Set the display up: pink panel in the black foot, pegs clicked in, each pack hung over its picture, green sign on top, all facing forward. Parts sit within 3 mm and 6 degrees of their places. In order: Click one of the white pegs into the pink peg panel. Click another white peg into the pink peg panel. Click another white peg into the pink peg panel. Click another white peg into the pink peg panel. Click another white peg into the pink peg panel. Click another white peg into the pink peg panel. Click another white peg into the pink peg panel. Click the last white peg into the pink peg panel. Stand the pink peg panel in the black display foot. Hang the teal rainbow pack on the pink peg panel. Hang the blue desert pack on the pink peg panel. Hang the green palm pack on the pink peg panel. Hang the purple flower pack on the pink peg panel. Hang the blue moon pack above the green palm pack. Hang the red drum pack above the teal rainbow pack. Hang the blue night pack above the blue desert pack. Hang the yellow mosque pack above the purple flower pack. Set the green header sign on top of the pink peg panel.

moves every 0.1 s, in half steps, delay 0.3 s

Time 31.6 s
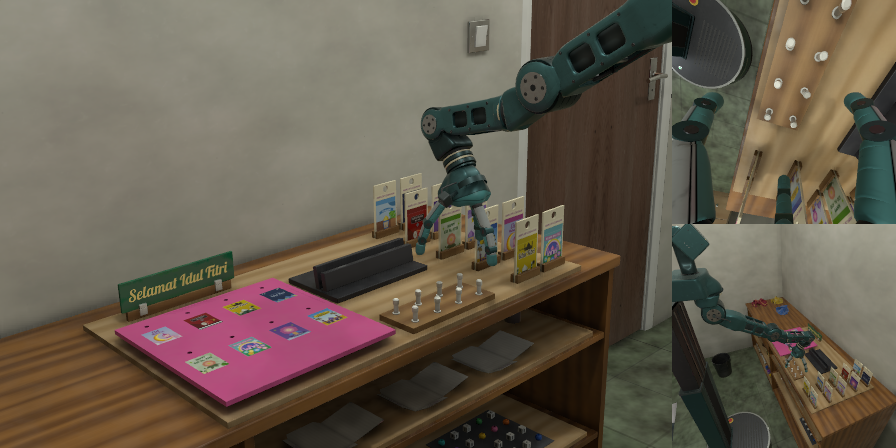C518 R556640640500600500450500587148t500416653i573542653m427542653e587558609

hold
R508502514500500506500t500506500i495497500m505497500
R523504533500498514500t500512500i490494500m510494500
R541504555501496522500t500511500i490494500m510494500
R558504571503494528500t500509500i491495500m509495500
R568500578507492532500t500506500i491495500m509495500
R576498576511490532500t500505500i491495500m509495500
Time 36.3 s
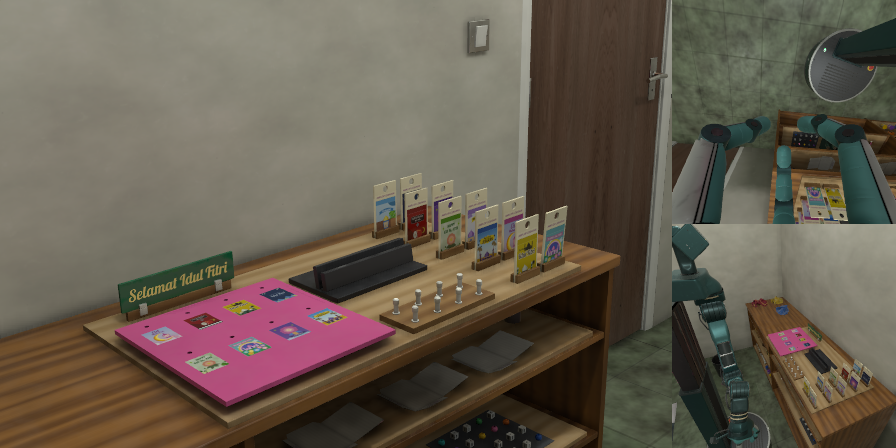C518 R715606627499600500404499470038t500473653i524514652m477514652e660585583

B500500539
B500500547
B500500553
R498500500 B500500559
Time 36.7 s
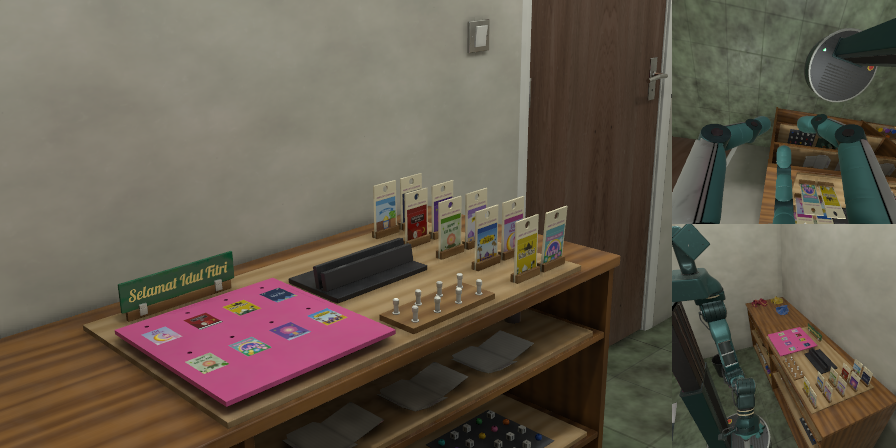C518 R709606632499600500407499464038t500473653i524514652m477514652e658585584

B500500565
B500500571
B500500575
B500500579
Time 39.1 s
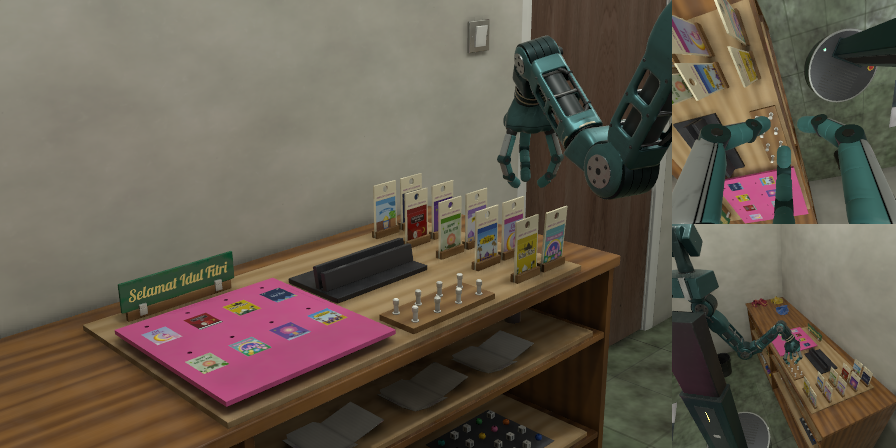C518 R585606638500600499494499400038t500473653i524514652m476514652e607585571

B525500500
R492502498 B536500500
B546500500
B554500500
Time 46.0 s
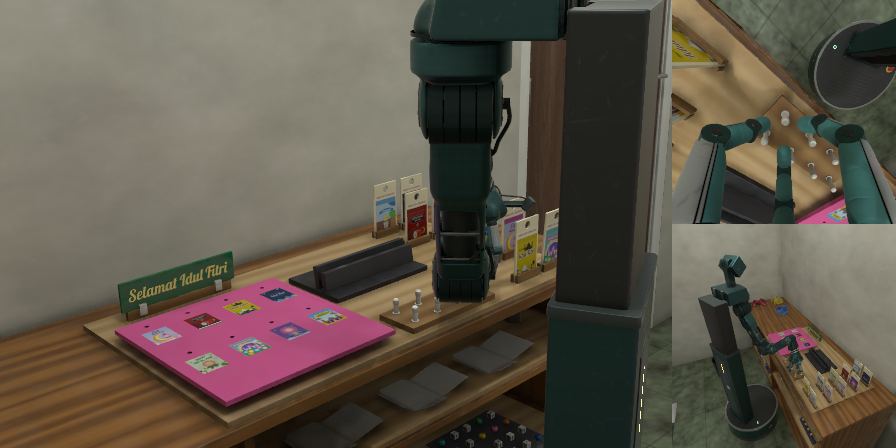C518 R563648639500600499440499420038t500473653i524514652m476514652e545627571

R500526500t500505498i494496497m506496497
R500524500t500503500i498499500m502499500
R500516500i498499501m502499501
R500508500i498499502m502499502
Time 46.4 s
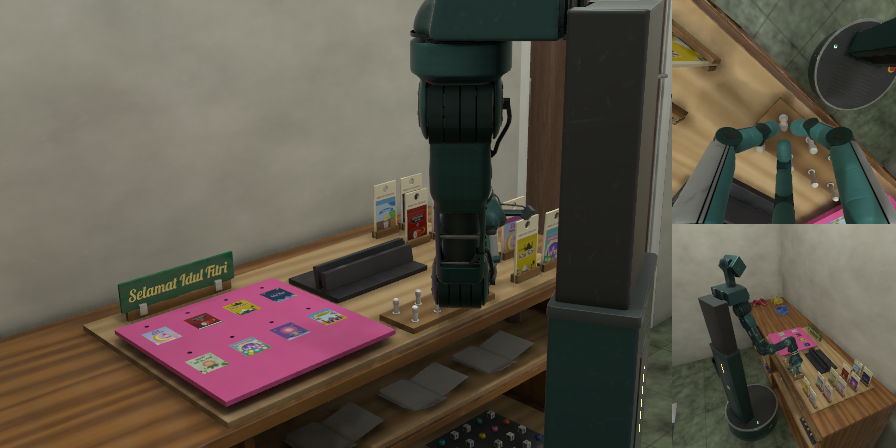C518 R563653638500600499440499420017t500484653i515509652m485509652e544629568

Rt500502499i498499499m502499499
Rt500506497i493496496m507496496
R500502500t500499500i499499500m501499500
Rt500499500
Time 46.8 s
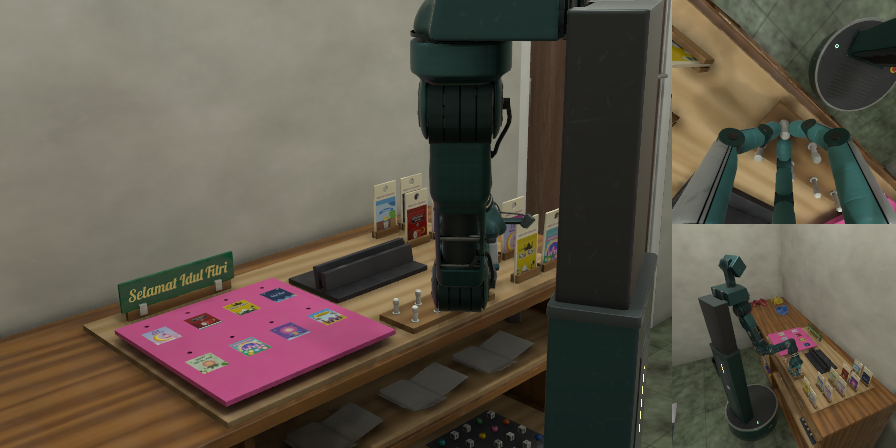C518 R563656639500600499440499420012t500487653i513508653m487507653e544629567

Rt500503499i496498498m504498498
Rt500507497i492496495m508495495
hold
Rm507496496
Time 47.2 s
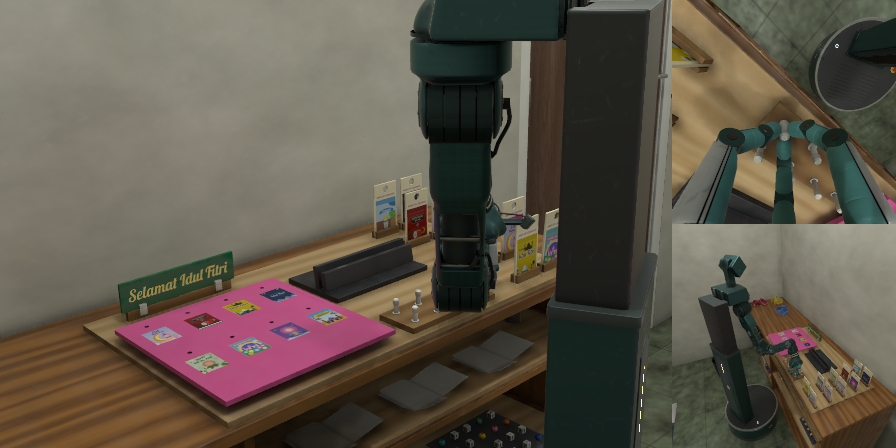C518 R563657639500600499440499420010t500487652i512507653m488507653e544629567

R500498498t500507497i491495495m509495495
R500490498t500514492i482490488m518490488
R498476498t500521487i475485481m526485480
R492452498500498500500
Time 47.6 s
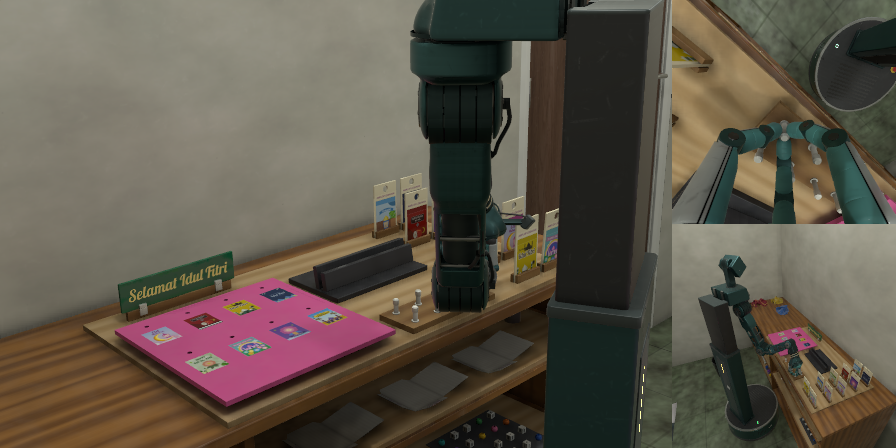C518 R563657639500600499440499420008t500489652i511506651m489506652e544629567

R480434495500496500500
R450448485500490500500
R419474474500484500500
R403492467498482500500
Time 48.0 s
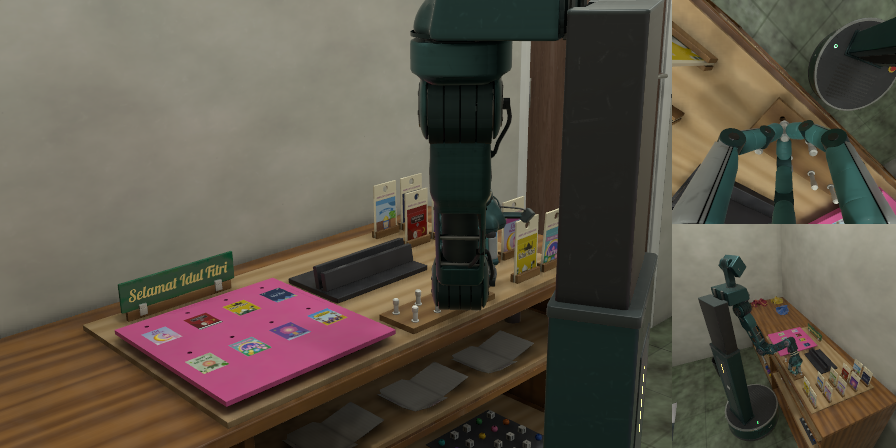C518 R562651638500600500441500420006t500490651i510506651m490506651e544629569

R399498467498482500500
R401502469500482500500
R403502469500482502500
R401500469500482502500
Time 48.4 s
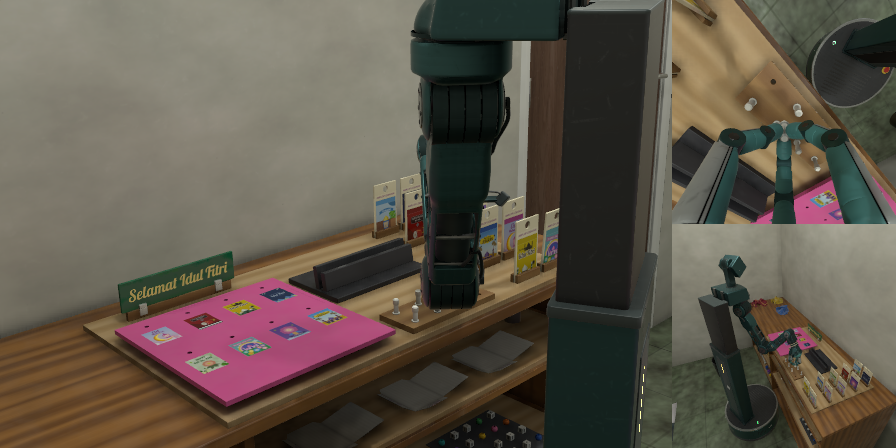C518 R548644634500600500449500414006t500490651i510506651m490506651e539629568

R401500467500482500500
R401500467498480500500
R401500469498480502500
R401500469500482502500
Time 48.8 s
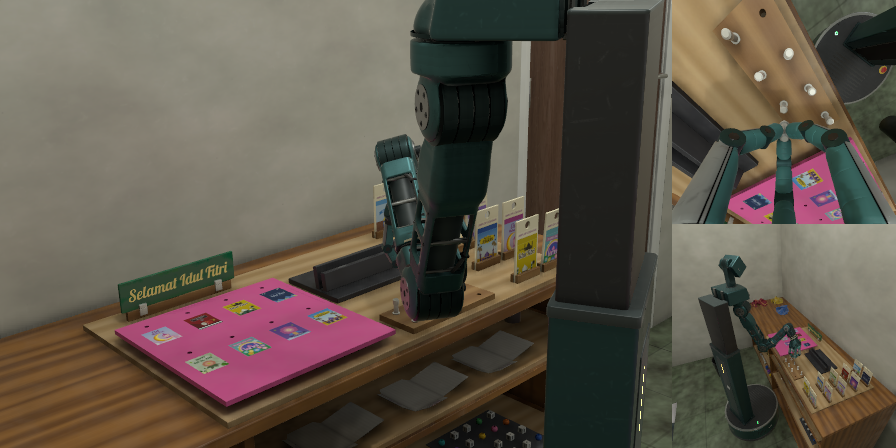C518 R526644627500600500461500408006t500490651i510506651m490506651e531631563

R403500469500482502500
R403500469500482500500
R401500469500482500500
R401500467500482502500
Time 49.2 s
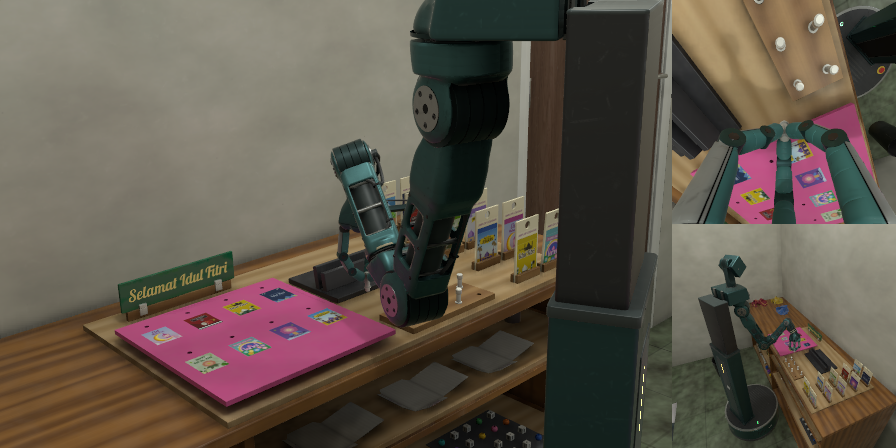C518 R505644620500600500474500403006t500490651i510506651m490506651e524631560

R401500469500482502500
R405500468498482502500
R411500470500482502500
R433510478500486500500
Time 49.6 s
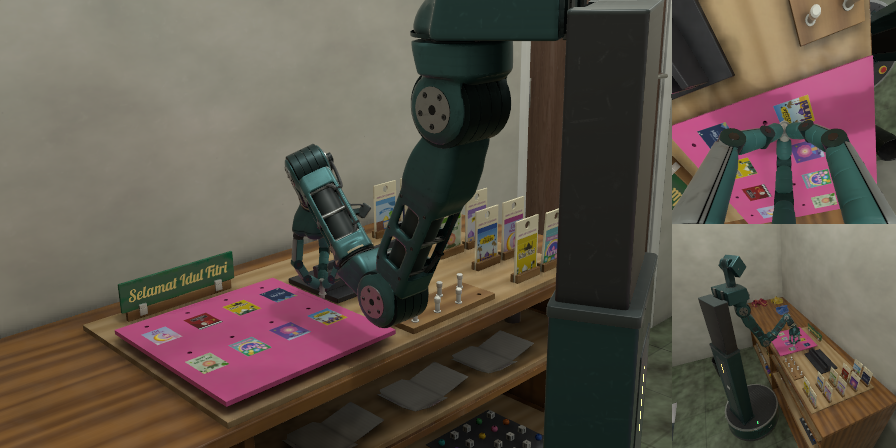C518 R487644614501600500486500401006t500490651i510506651m490506651e515629558

R458516485500492500500i475487482
R480512495
Ri475487482
R500500500i475487482
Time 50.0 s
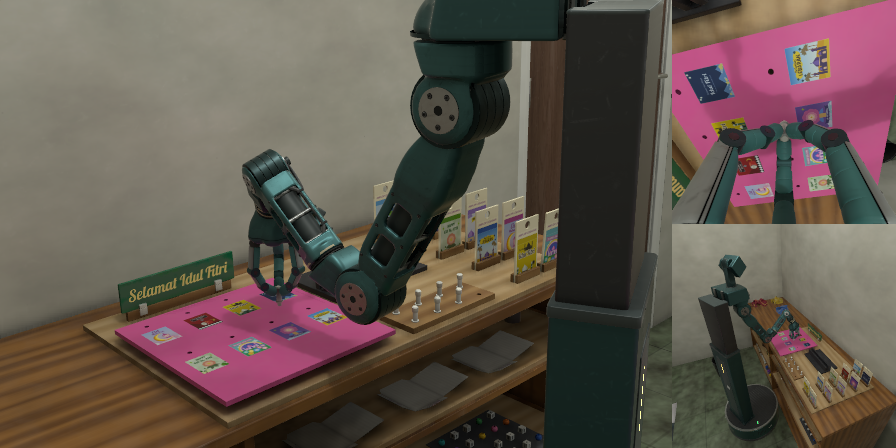C518 R466645608501600500500500400006t500490651i510506651m490506651e507627557

Ri475487482
R500502500i475487482
R500508498498500500500t500520487i475487482
R500516498i475488482
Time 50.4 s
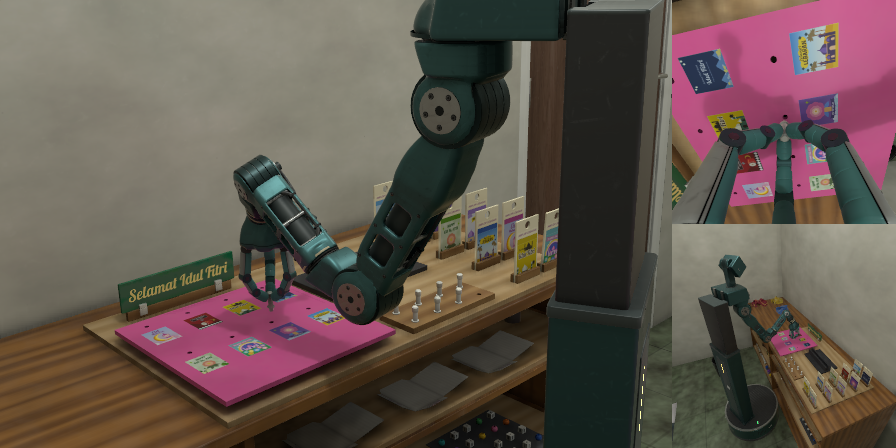C518 R463647607500600500501500400006t500490651i510506651m490506651e506627557

R500518498498500500500i475488482
R502516498i475488482
R502512500i475488483m526486481
R500512500i475488483m526486481
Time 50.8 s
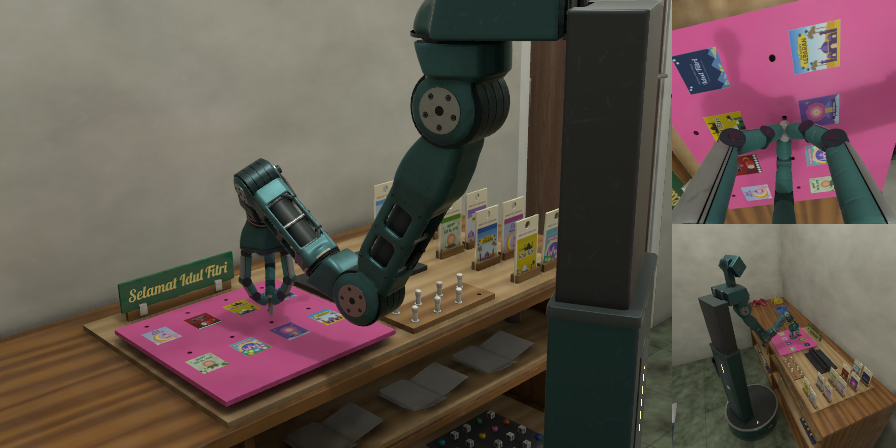C518 R463649607500600499501499400005t500490651i510506651m490506651e507627556

R498514500i475488482m526486480
R500516500i475488482m526486480
R500522500i475488482m526486480
R502528500i475488483m526486481
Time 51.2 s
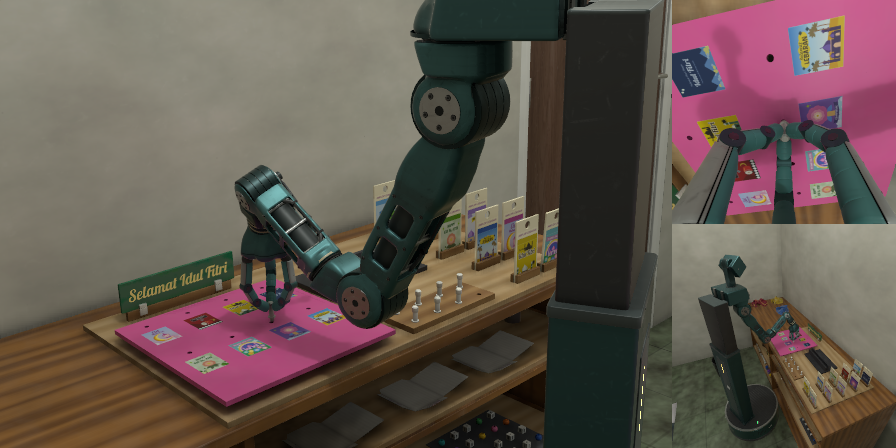C518 R463652607500600499501499400006t500490651i510506651m490506651e508628555

R502532498i475488483m526487482
R502532498t500519488i475486481m525485481
R500520498
R500502498
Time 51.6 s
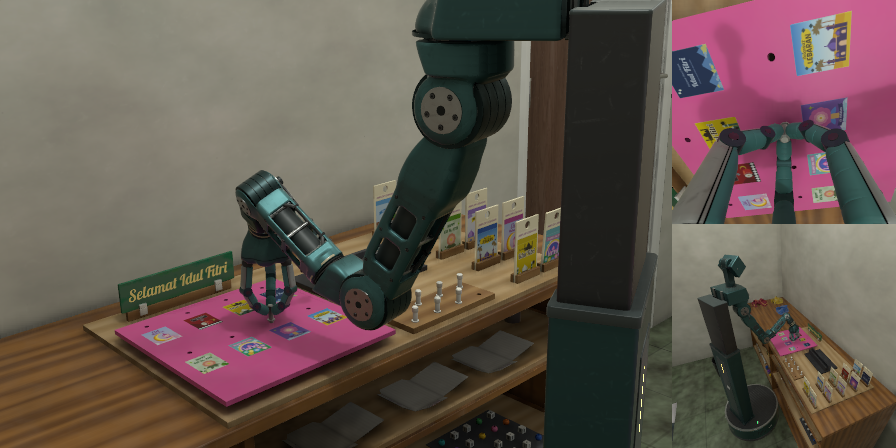C518 R463653607499600500501500400005t500490650i510506650m490506651e509628555

R500502500
R500502500
hold
hold
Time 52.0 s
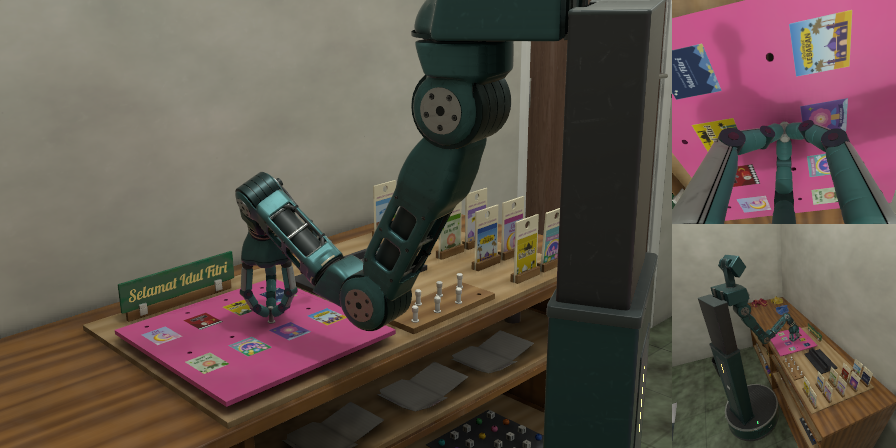C518 R463654607500600499501499400005t500490650i510506650m490506651e509628555

R500500500t500510495i487492492m514492492
Rt500499500i499500500m501500500
Ri501500500m499500500
R500500500t500499500i501501500m499501500
R500496500t500499499i501501499m499501499
R504486500t500498499i502501499m498501499
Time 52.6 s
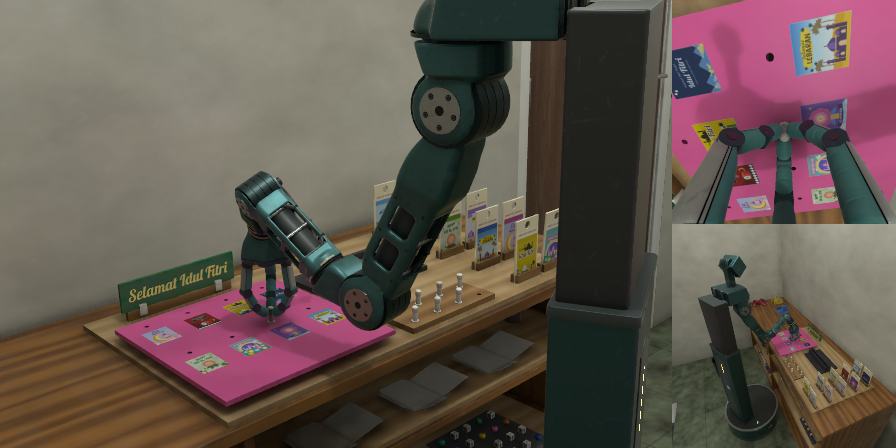C518 R463654607500600499501499400008t500488651i511506651m489506651e509628555

R516464506500502500500t500492500i506504500m494504500
R532446515500506500500t500491501i506504501m492504501
R561460530500510500500t500493502i505503502
R587486542500514500500i503502501m498501501
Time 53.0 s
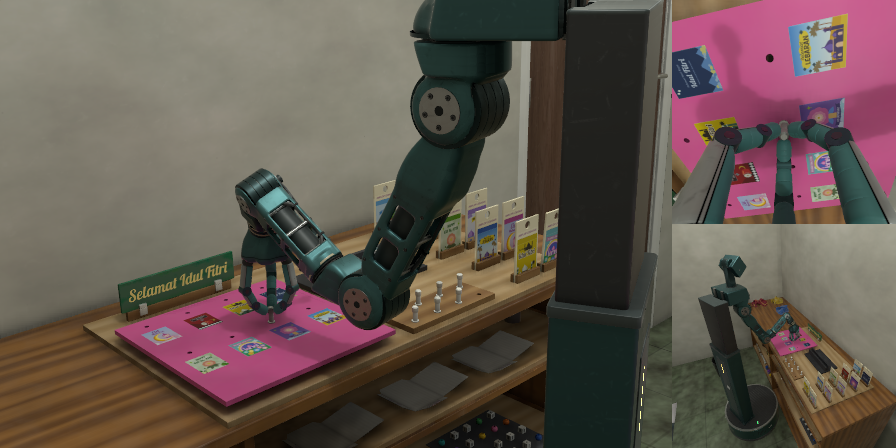C518 R464652607500600499501499400013t500486650i513507650m486508651e509628555

R599500545500518500500i502501501
R601502545500518500500
R599502545500518498500
R599502545502518498500
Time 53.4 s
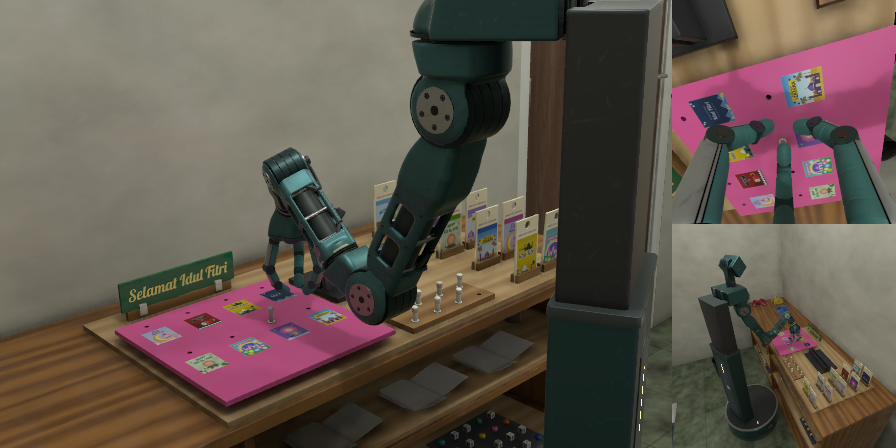C518 R478645613500600499492499400028t500478652i519511652m480511652e512628559

R599502545502518500500
R599502545500518500500
R599500547500518498500
R599500547502516498500
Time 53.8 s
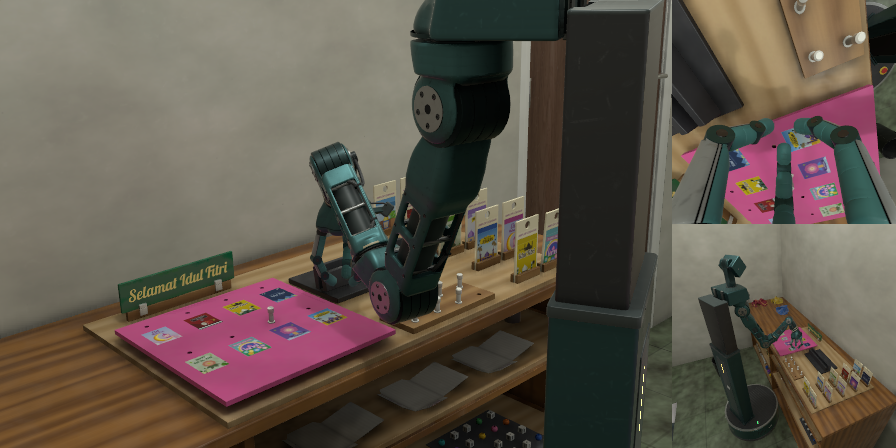C518 R500646623499600499479499402028t500478652i519511652m481511652e521630561

R597502545502516498500
R597502545502518498500
R599500545502518500500
R599500545500518500500
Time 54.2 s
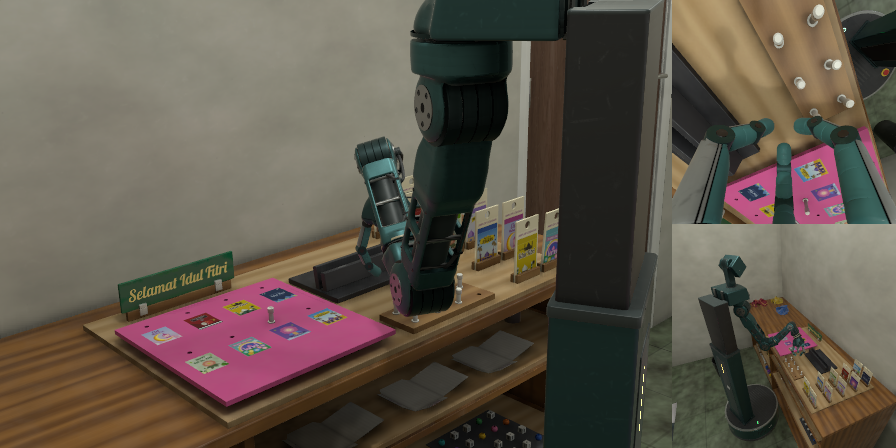C518 R521646633499600499467499406028t500478652i519511652m481511652e528629566

R597502543500518498500
R589504542502516498500
R567514530502512500500
R541524519
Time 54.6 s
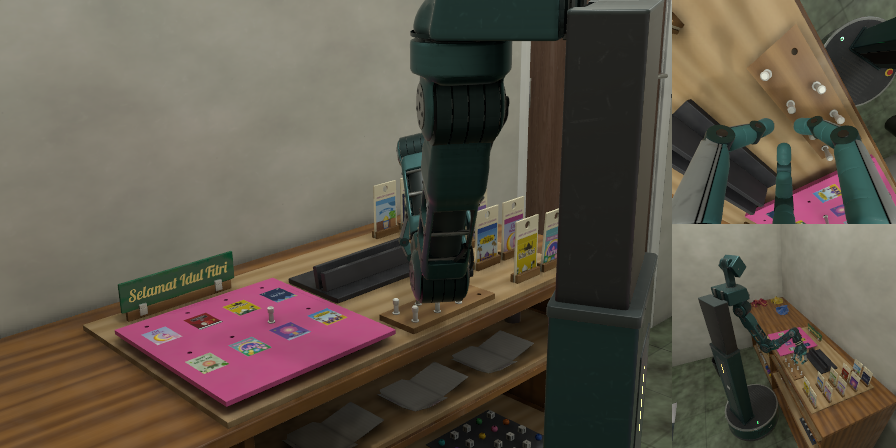C518 R542646642499600499454499411028t500478652i519511652m481511652e536627572

R516518508502504498500
hold
R498500500
R500500500
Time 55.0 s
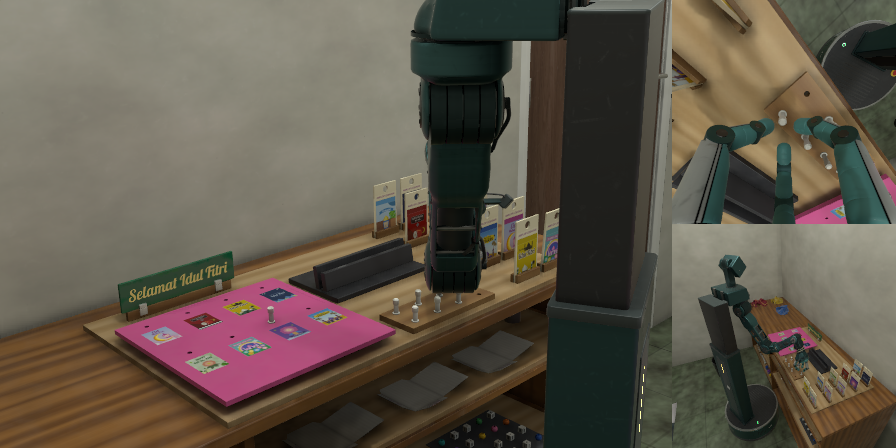C518 R555650648499600500448499415028t500478652i519511652m481511652e542625576

R500502500t500502500i498499500m502499500
R500514500t500505500i496498500m504498500
R500526500
R500528500t500505500i496498500m504498500
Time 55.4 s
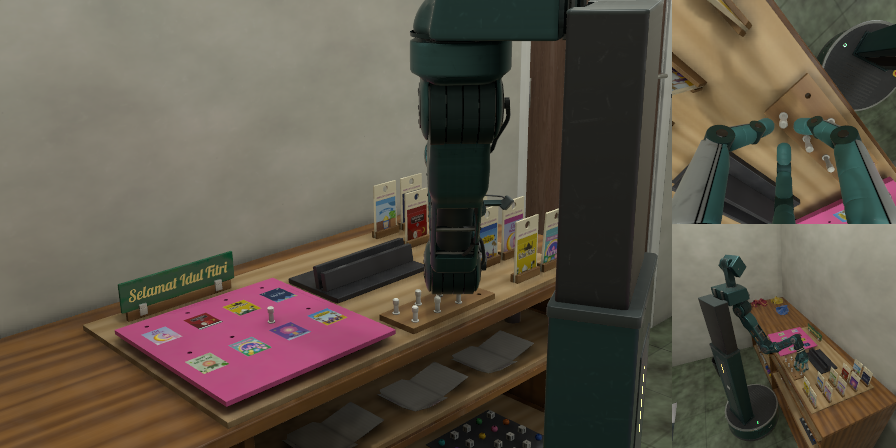C518 R555650648500600500447500415028t500478652i519511652m481511652e542625575

R500524500t500505500i496498500m504498500
R500516500i496498500m504498500
R500510500t500502499i497498499m502499499
Rt500505498i493496497m507496497
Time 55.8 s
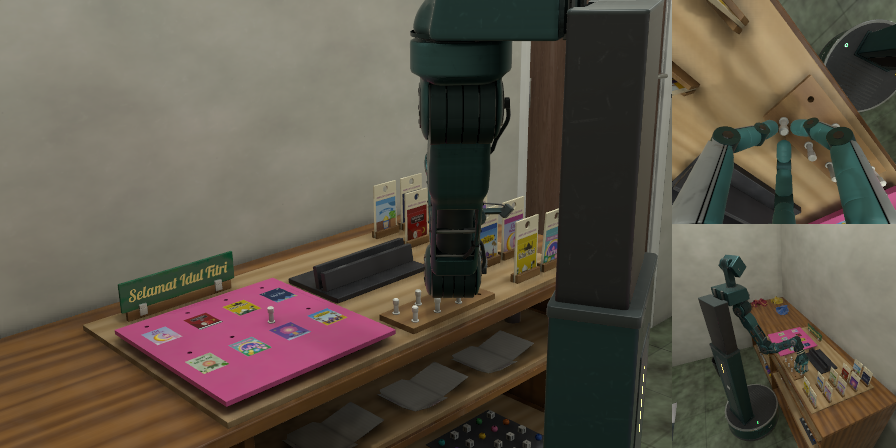C518 R555654648500600500447500415019t500483652i516509652m484509652e541626574

Rt500501500i499499500m501500500
Rt500503499i496498498m504498498
Rt500505497i493496496m507496496
Rt500505497
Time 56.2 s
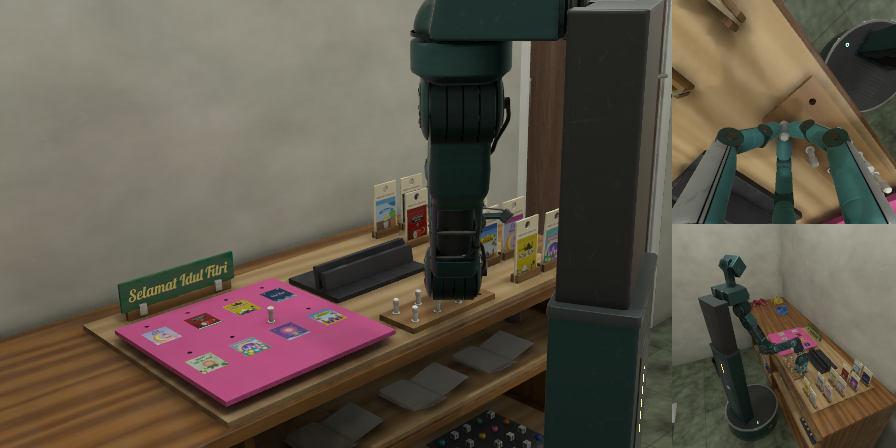C518 R555657648500600500447500415009t500487652i511507652m488507652e541627573

Rt500505498
hold
hold
R500490500t500510495i487492492m513492492
R498476498t500517490i478487485m522487485
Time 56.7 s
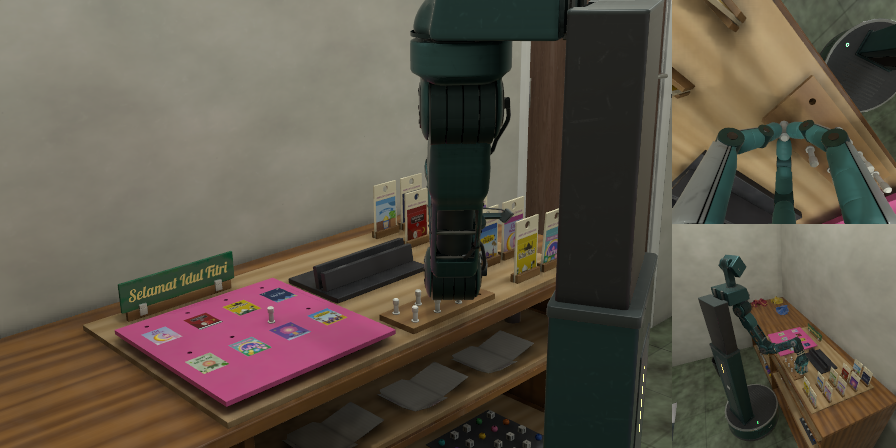C518 R555657648500600500447500415008t500488651i511506651m489506651e541627573

R492450494500498500500t500520488i474485481m526485481
R478432489498496500500t500520488
R449448473498490500500
R421476458500484500500
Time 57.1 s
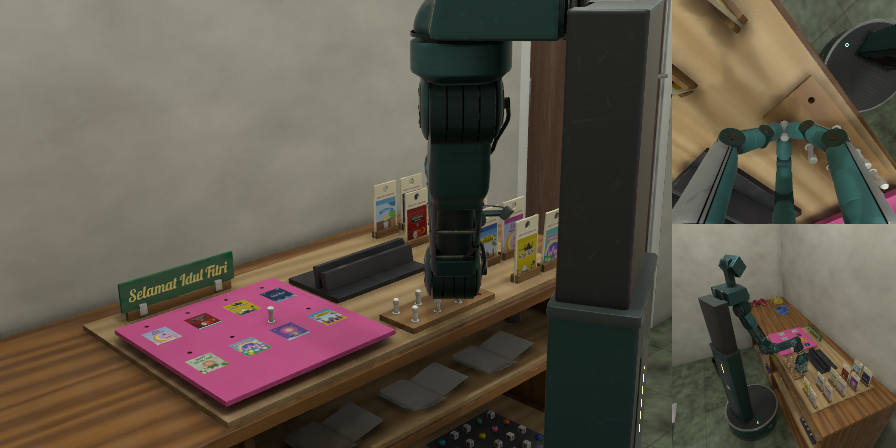C518 R555654648500600500447500415006t500489651i510506651m490506651e541626573

R405496448500482500500
R403498449498482500500
R405500448498482500500
R405500450500482502500
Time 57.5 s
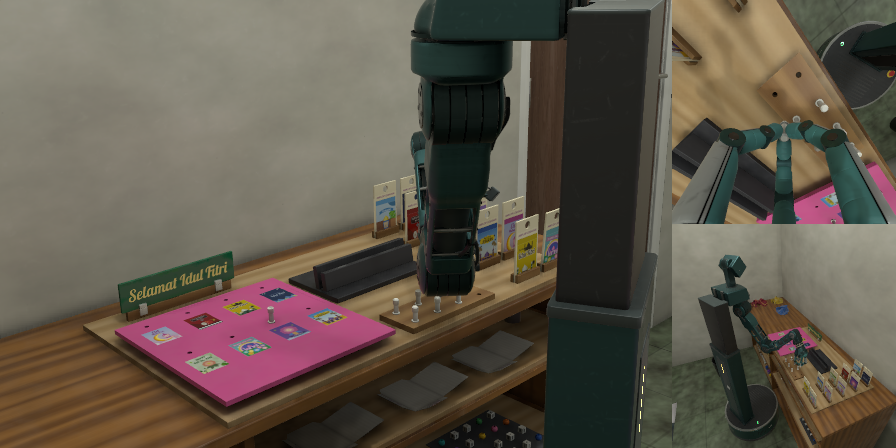C518 R545644643500600500453500412006t500490651i510506651m490506651e538626574

R405502450500482502500
R405500448498482502500
R405500448498482500500
R403500449498482500500
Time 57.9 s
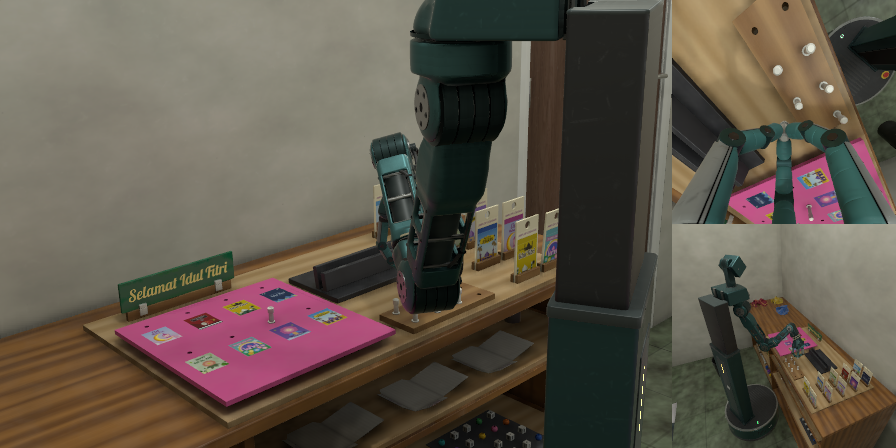C518 R524644632500600501466501406006t500490651i510506651m490506651e530629566

R403500451500482500500
R405500450500482502500
R407500448498482502500
R405500448498482502500
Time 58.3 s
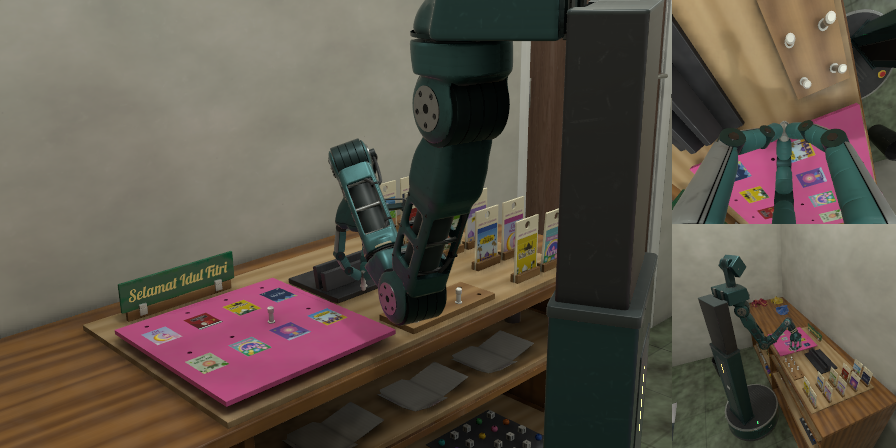C518 R503644621500600500478500402006t500490651i510506651m490506651e523630561

R403500451500482500500
R405500450500482500500
R405500448498482502500
R405498450498482502500
